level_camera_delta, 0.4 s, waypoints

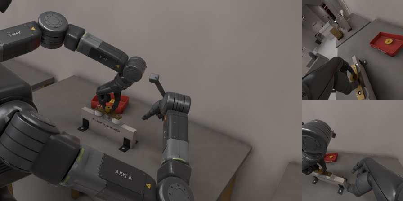R 54 597 1011, -57 74 36, 54 0 84, 21, tips 15 22 125, 15 72 126, 6 44 74, -10 40 66, -21 39 60. L -98 657 1138, 0 100 0, 90 0 -43, 10, tips 16 -29 124, 16 -64 125, 7 -45 63, -10 -43 56, -22 -42 51. Base. Camera 787, 5 47 88, 100 -10 0

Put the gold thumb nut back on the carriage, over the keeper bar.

R500500500500500500501t500500500i500500500m500500499r500500500l499500499 L500499500500601500490t502475491i505527490m500500500r500500500l501501501 B500500500
